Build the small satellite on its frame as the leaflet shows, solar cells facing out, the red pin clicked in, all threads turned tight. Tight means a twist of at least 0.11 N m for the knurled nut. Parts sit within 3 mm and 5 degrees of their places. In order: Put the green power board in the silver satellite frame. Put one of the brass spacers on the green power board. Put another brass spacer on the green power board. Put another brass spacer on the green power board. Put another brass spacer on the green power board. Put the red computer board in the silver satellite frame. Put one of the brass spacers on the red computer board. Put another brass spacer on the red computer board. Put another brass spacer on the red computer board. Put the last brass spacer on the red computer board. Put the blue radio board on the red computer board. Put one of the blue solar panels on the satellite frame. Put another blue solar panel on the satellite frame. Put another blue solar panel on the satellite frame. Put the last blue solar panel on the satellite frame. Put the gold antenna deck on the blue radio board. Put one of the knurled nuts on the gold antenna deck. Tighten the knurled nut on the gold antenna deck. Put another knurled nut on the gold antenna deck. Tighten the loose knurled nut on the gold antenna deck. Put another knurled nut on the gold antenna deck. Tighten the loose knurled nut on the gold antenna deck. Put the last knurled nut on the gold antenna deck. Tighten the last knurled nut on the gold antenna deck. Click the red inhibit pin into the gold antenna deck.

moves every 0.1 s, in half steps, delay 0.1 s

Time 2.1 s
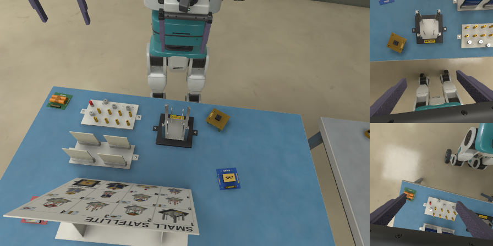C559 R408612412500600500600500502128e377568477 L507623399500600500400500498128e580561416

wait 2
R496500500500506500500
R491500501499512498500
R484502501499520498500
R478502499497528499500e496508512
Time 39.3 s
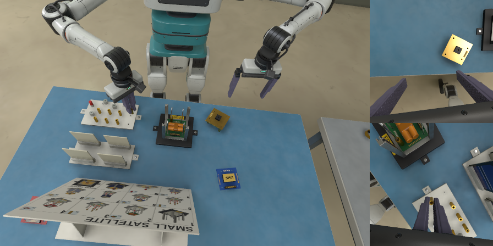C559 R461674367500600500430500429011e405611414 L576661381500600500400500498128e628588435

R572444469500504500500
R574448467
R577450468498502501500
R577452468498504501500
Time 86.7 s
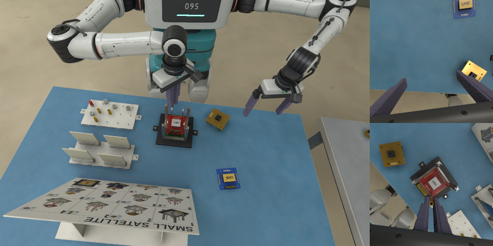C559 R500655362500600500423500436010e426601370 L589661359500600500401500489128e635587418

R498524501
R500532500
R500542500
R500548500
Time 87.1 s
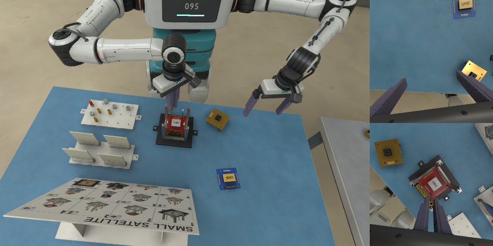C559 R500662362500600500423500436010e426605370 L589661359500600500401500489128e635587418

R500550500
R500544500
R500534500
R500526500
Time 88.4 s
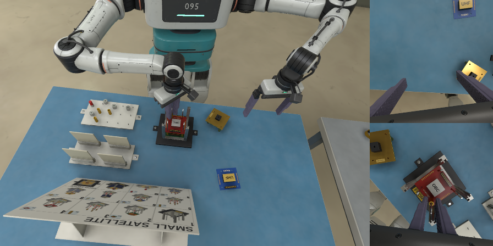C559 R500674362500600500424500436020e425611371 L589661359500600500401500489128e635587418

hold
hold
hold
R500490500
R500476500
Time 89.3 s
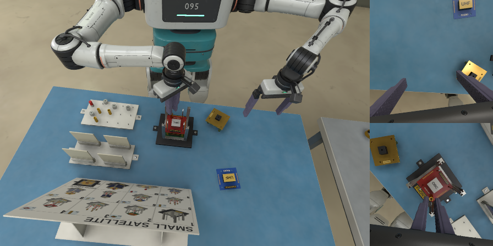C559 R500663362500600500424500436016e426605370 L589661359500600500401500489128e635587418

R476458503500510500500
R452476507500520500508
R426496511500526500500
R410510512500526500500
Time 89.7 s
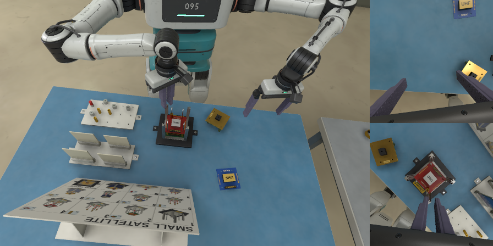C559 R490657363500600499416500446022e417603374 L589661359500600500401500489128e635587418

R404518513503524501500
R404522513503524501500
R407526514501524502500
R407528514500522500500
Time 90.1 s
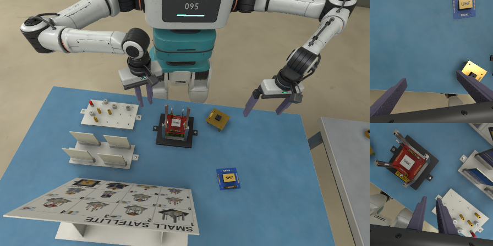C559 R469661366500600500407500462024e398605387 L589661359500600500401500489128e635587418

R407530514500522500500
R407532514501522502500
R409534513501524502500
R410536512501524502500
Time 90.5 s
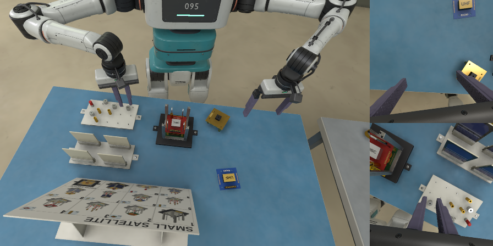C559 R452667369501600500403501477024e386606401 L589661359500600500401500489128e635587418

R418540512498522501500
R426540511498522501500
R450532508501518502500
R473524503501514502500
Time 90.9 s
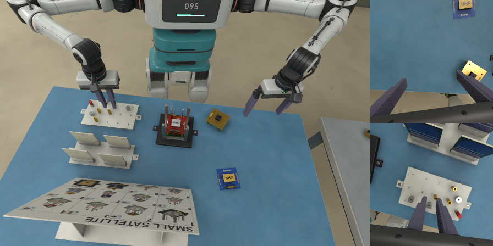C559 R434676371500600500400500495024e377605420 L588661359500600500401500489128e635587418

R488514500
hold
hold
hold
hold
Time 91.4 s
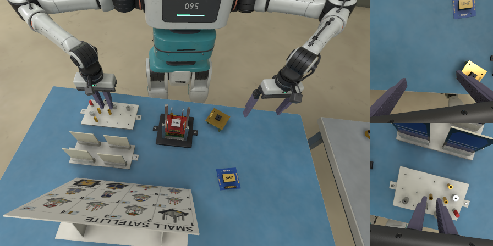C559 R432678371500600500400500498024e376605421 L589661359500600500401500489128e635587418

hold
R502512499
R503524498
R502530499
R500528500
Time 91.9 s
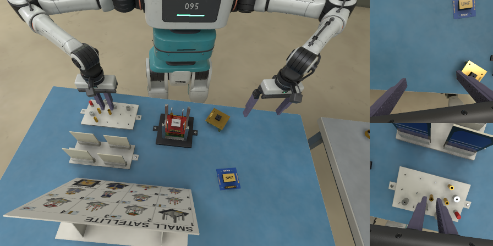C559 R433681371500600500400500498024e377606420 L589661359500600500401500489128e635587418

R500522500
R500516500
R500510500
hold
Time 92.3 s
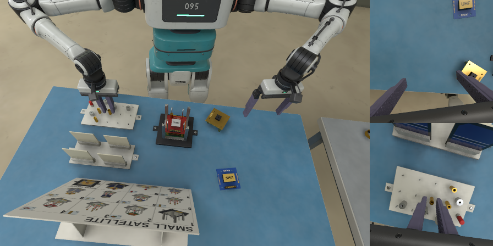C559 R433686371500600500400500498024e377607420 L589661359500600500401500489128e635587418

hold
R499498498499500498476
hold
R500500500
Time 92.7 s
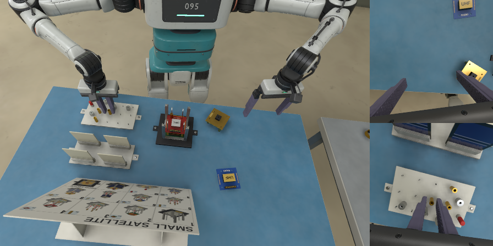C559 R433686371500600500400500498024e377607420 L589661359500600500401500489128e635587418

hold
hold
hold
hold
hold
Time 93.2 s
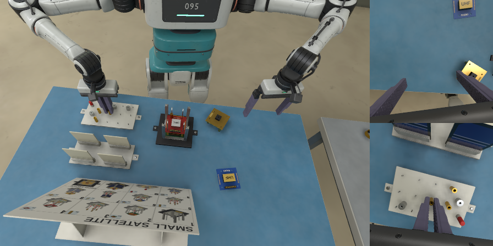C559 R433686371500600500400500498011e377607420 L589661359500600500401500489128e635587418

R500486500
R503470498
R522454493500492500500
R545446486501482502500e515496453
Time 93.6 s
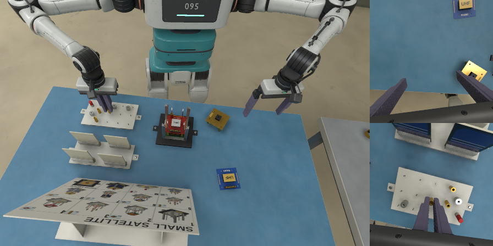C559 R435680371501600500400501496011e377606419 L588661359500600500401500489128e635587418

R569444478501478502500
R582446472500478500500
R588450471500480500500
R591452471500482500500
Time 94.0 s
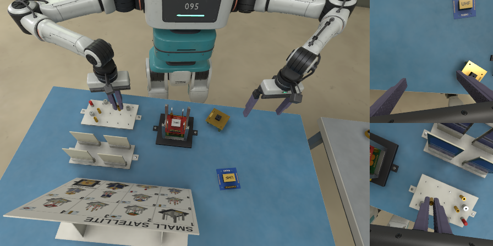C559 R451668365500600500402500479011e386606401 L589661359500600500401500489128e635587418

R592454470502480499500
R594456469499480498500e570484423
R594460469499480498500
R592462470500482500500
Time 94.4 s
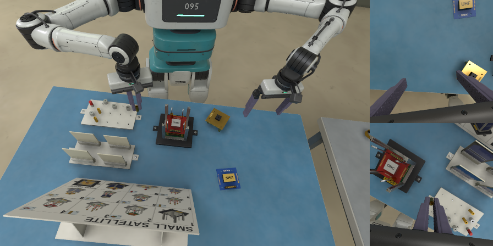C559 R471659358500600500406500465011e402603384 L589661359500600500401500489128e635587418

R594464469500482500500
R597466470499480498500
R598472469499478498500
R596476468499478498500e590468467
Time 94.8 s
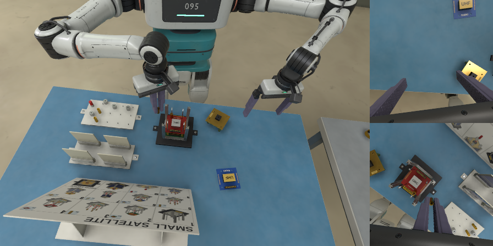C559 R492651352500600501413500451011e422600372 L589661359500600500401500489128e635587418

R594488469499478498500e588464475
R588498471497478499500e579478483
R560514479497480499500e553500490
R530524488499486498500e526508496
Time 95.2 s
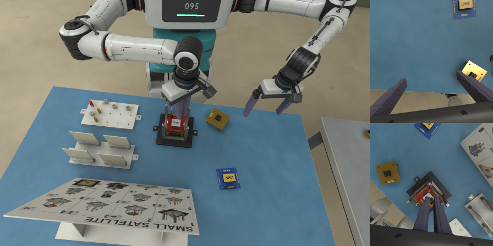C559 R510651346499600500422499438011e440595367 L589661359500600500401500489128e635587418

R508518495
R502506499
R500500500
hold
R500502500
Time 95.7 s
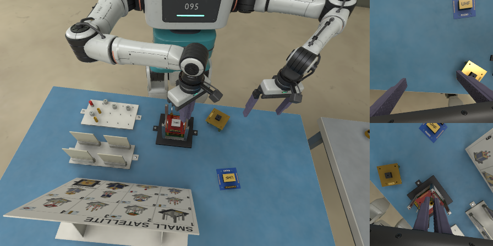C559 R512653345500600500423500436011e441596367 L589661359500600500401500489128e635588418

R500510500
R502518499
R502522499
R500524500
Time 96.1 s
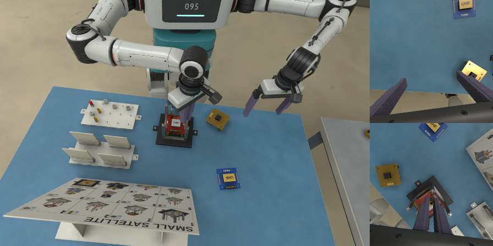C559 R512656345500600501423500436011e441598367 L589661359500600500401500489128e635588418

R500532500
R500542500
R500548500
R500548500
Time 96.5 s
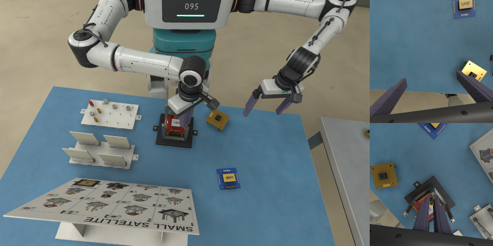C559 R512665345500600500423500436011e440602367 L589661359500600500401500489128e635588418

R500544500
R500536500
R500526500
R500518500
